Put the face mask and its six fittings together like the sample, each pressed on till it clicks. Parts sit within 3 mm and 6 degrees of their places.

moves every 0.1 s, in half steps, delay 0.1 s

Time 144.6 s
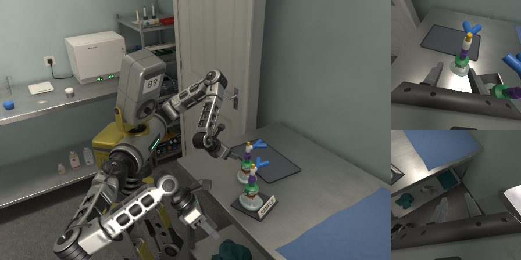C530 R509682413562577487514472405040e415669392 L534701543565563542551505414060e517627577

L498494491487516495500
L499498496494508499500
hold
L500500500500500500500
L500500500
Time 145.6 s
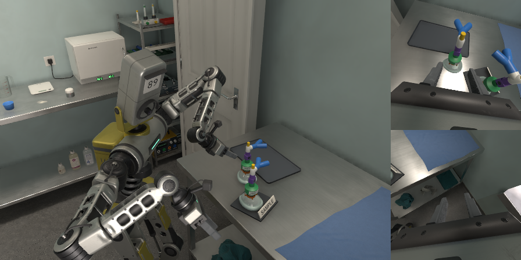C530 R510682413562577487514472405040e415669392 L534700541569564533544499410060e516626581

done
